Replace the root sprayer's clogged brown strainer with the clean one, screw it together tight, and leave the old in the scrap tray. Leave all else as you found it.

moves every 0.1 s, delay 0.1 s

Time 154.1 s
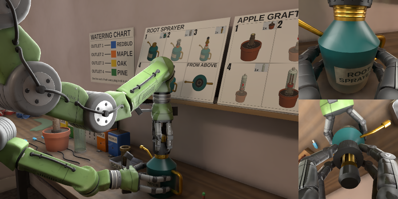C509 R509576465501600500500500600039t519473645i518528645m482527645r482473645e463534407 L508604465593510536537500407095t518555648i518445647m482445647r482555647e383558437

R498501500500561500500i501456478m502459480r501542480
R498501500500561500500i501456478m502459480r502542480
R498501500500561500500i502456477m502459479r502541479
R498501500500560500500i502456478m502459479r502542479 Lt500469498i500555490m500554490
R498501500501555500500t500523492i501465486m501467487r501533487
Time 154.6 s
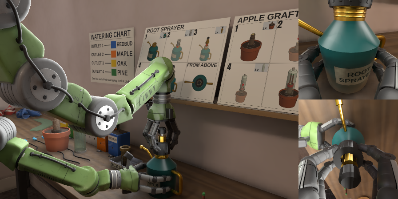C509 R509576465501600499589500545039t519473645i518528645m482527645r482473645e463537408 L508604465593510536537500407095t518555648i518445647m482445647r482555647e383558437

R498501500500539500500t500508498i500487497m500488497r500512497
R498501500500522500500t500499500i500500501m500500501r500500501
Rt500499500i500501500m500501500r500499500
R499501500500500500500t500498500i500501500m500501500r500499500
R499501500500487500500t500498500i500501500m500501500r500498500
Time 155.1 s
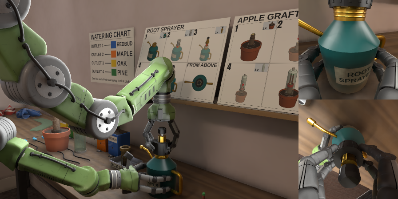C509 R509576465500600499599500486043t519471646i518530646m482529646r482471646e464539408 L508604465593510536537500407095t518555648i518445647m482445647r482555647e383558437

R499500500500474500500t499494500i500505500m500505500r500494500
R499499499500458500500t499492500i500508500m500508500r500492500
R499499499500446500500t500494501i500506500m500509500r500492500
R499499499500441500500t500497501m500505500r500496500
R499499499500440500500t500499501m500501501
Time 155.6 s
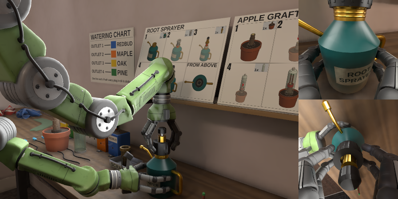C509 R509576465501600499591500542057t518464646i518537646m482536646r482463646e463538408 L508604465593510537537500407095t518555648i518445647m482445647r482555647e383558437

R499499499500440500500
R499499499500440500500
R499499499500440500500
R499500499499440500500
R499499500499439500500
